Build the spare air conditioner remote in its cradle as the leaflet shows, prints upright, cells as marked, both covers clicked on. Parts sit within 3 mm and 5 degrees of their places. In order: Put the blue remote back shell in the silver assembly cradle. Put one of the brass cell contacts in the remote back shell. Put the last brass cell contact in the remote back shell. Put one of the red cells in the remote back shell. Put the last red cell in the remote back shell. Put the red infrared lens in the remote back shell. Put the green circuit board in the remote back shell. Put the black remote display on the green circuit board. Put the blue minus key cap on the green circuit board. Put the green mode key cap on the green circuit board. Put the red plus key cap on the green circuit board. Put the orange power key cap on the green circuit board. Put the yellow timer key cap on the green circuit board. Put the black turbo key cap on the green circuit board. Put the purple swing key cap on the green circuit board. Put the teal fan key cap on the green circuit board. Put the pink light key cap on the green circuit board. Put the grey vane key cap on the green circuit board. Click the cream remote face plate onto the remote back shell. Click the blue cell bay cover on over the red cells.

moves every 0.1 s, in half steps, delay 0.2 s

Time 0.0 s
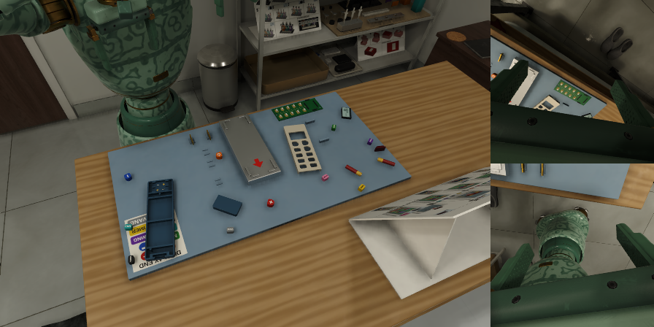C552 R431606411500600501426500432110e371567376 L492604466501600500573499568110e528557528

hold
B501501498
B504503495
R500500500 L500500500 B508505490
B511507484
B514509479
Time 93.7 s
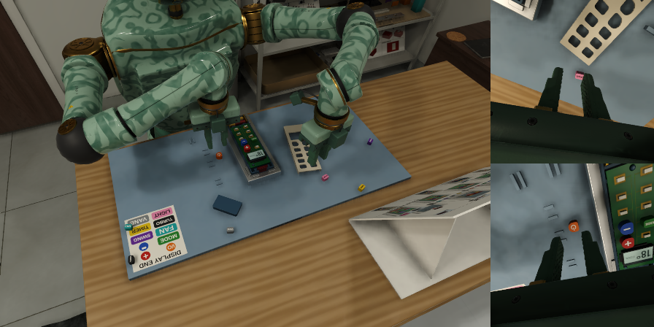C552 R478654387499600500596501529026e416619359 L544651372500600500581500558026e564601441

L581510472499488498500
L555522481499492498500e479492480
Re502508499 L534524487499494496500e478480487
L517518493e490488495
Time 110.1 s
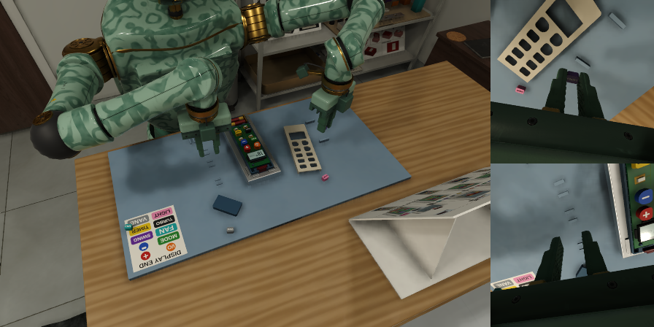C552 R471651376500600501597500524026e404613357 L546651400501600499574500567015e575596466

R410500407499512503500 L366500493499528503500e457486422
R410500407500512500500 L368500492501526502500
R408498409500512500500 L381500493501524502500
R412498414499510503500 L402500496499520503500
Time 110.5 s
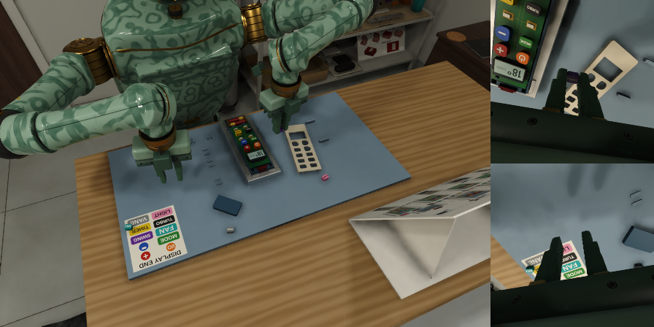C552 R451651356500600501599500515026e381613358 L517651398501600499587500550015e566591451

R432506430499508503500 L437502497499512503500
R452518450498506501500 L467508498499506503500
R474524472498504501500 L488514498
R490520491 L498514501
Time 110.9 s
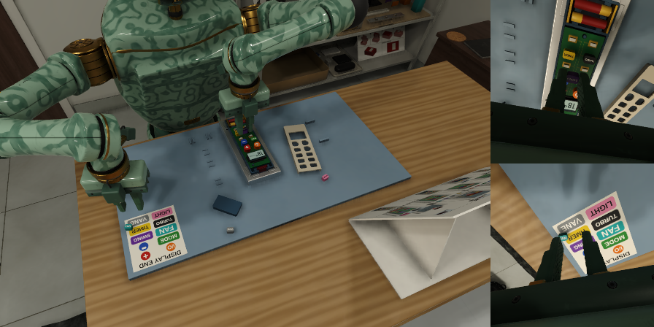C552 R433652339500600502600500508026e367613362 L496652397500600499593500537015e555590437

R497510499 L501508502
R500502500
hold
L500500500
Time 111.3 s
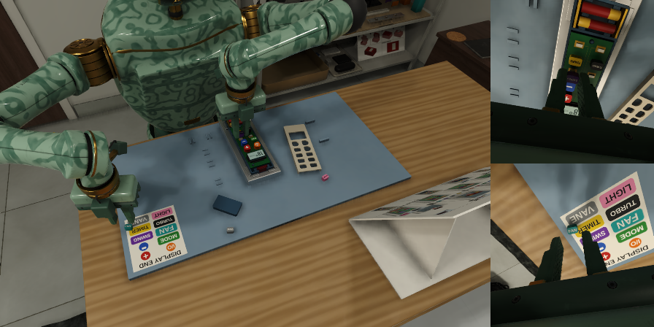C552 R429656335500600501600500506026e364615362 L494654397499600499593501536015e555591436

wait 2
R501508502 L499504503
R501520504 L499508503
R500528504500502500500 L498510501
R499530503 L498508501
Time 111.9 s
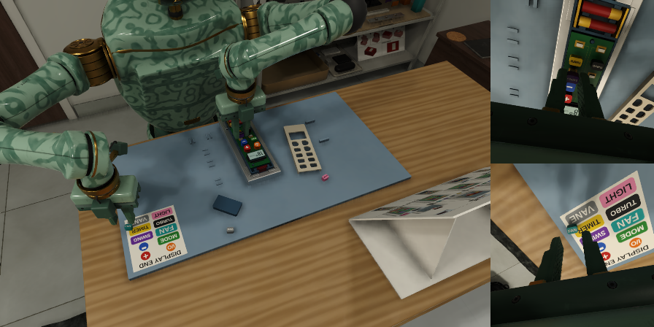C552 R429657335500600501600500506026e365615362 L494655397499600499593501536015e555592436

R501524502 L501508502
R501518502 L501506502
R501512502
R498506501
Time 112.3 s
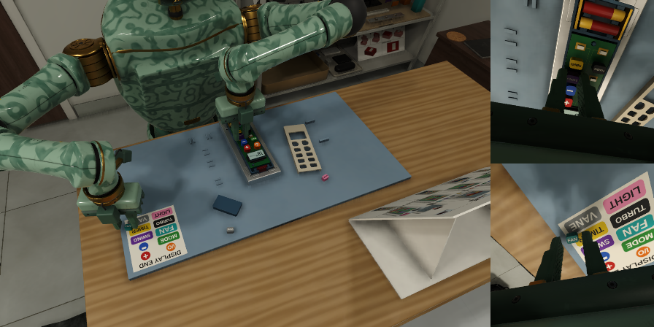C552 R429663336500600501600500505026e364619362 L494657397500600499593501536015e555593435

hold
hold
L500500500
hold
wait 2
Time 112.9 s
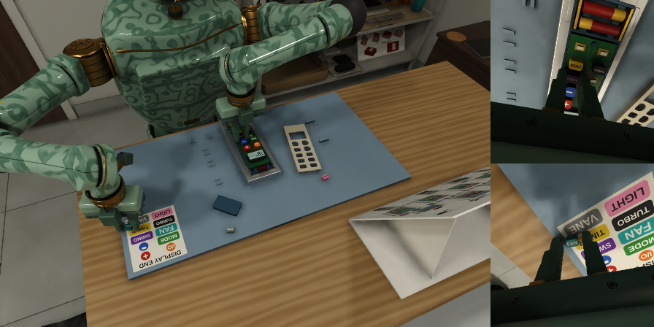C552 R429665336500600501600500505026e364620362 L494658397499600499593501536015e555593435

R501498502499500498483 L499498503502500499514
L499498503502500499506
R498500501500500500500
hold
R500490500 L500492500
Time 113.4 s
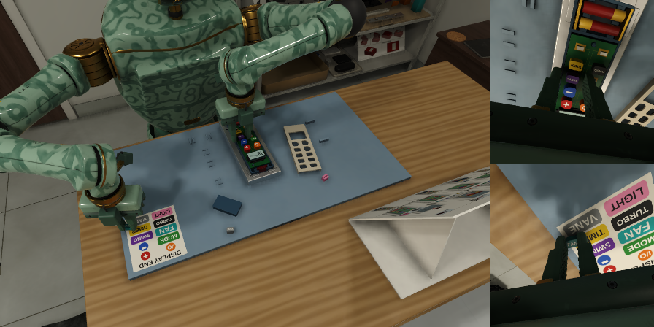C552 R429665336500600500600499505015e364620362 L494658397500600500593500536024e555593435

R501474502 L500476500
R501454502 L499466503
R499436503 L499464503
R506438509501488502500 L513474495500498500500
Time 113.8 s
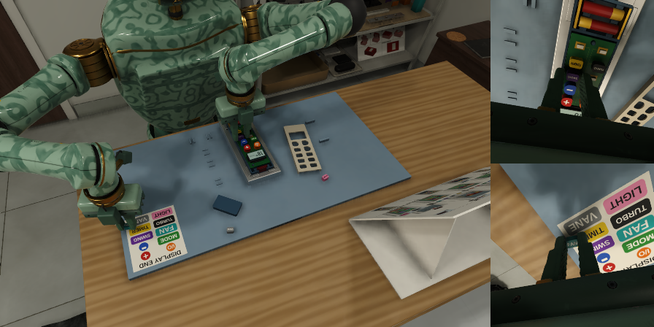C552 R429663336500600501600500505016e364619362 L494655397500600500593500536021e555592435

R521460522501468502500 L533488485500492500500
R541480538498444501500 L559496470500484500504
R558492555500418500500 L584498456500476500500
R569498565500402500500 L602498447498472501500
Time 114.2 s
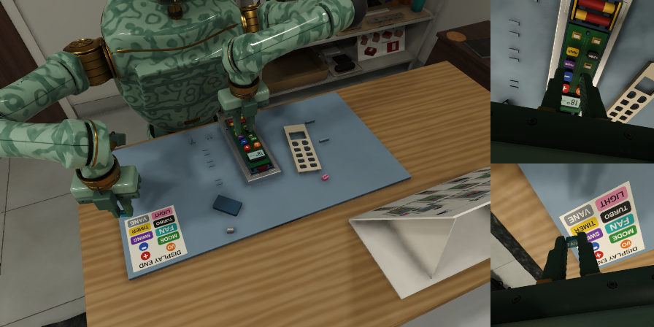C552 R431651338500600501599500516016e366612362 L498650395500600500592500539021e556589438

R575500570500396500500 L611498443497470499500
R573498572500394500500 L613498443499468498500
R573498572502392499500 L614498440499468498500
R575500571502392499500 L611498443499470498500
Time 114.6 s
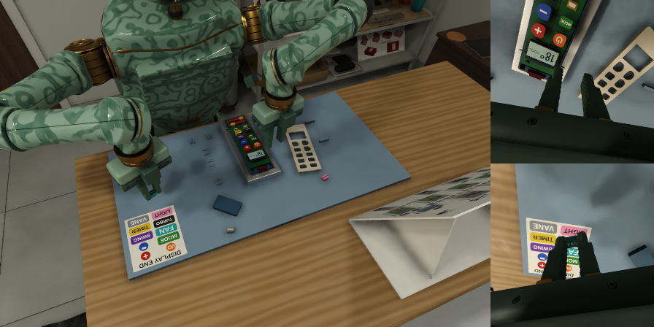C552 R446651350499600500566501575016e377608360 L518650384499600499583501556025e561592443

R575500570502394499500 L605498446499472498500
R575500571501392497500e578492502 L588498455499476498500
R575500571501392497500e580490507 L558498468497484499500
R573498572502394499500e585486514 L532500483497492497500
